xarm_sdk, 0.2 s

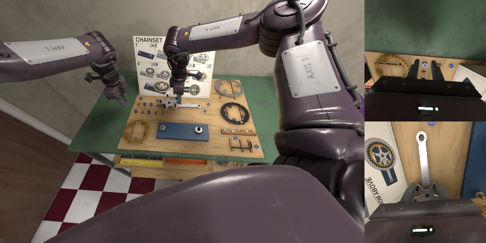R 571 -167 924, 0 0 -100, -91 41 0, 50. L 621 111 934, 0 0 -100, 92 -39 0, 30. Base. Camera 125 -24 1386, 53 -19 -83, -33 -94 0
right.set_servo_cartesian([570.7, -167.1, 924.0, 179.9, -0.1, -113.9])
right.set_gripper_position(388)
left.set_servo_cartesian([621.0, 110.5, 934.2, -179.9, -0.1, 67.1])
left.set_gripper_position(234)
base.move(0.0, 0.0, 0.0)

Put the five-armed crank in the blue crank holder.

right.set_servo_cartesian([568.4, -167.5, 899.6, 179.8, -0.2, -113.5])
left.set_servo_cartesian([621.2, 110.6, 934.2, -179.9, -0.1, 67.1])
